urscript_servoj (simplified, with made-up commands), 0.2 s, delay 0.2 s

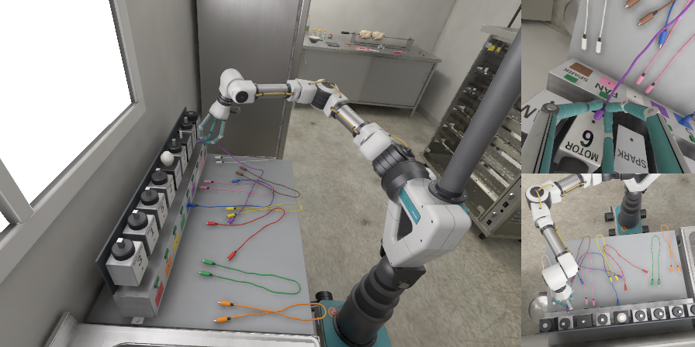R joints 124 58 -112 86 94 -74 -61, 732 -451 172, 37 -1 -93, 4 100 1, 4, tips 0 -16 199, 3 -1 198, -5 3 200. Torso joints 274. Base. Camera 533 521 781, -4 -79 -61, -100 -2 9
servoj([2.1563, 1.0053, -1.9516, 1.4999, 1.6398, -1.2877, -1.0601])
rq_move(249)
set_thumb([0.000, -0.016, 0.199])
set_index([0.003, -0.001, 0.198])
set_middle([-0.005, 0.003, 0.200])
set_torso([0.274])
set_base([0.000, 0.000, 0.0000])

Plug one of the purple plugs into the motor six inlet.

servoj([2.1328, 0.9657, -1.9411, 1.4335, 1.6482, -1.2781, -1.0865])
rq_move(250)
set_thumb([0.000, -0.011, 0.197])
set_index([-0.005, -0.003, 0.195])
set_middle([0.006, -0.004, 0.195])
set_base([0.000, 0.000, 0.0002])
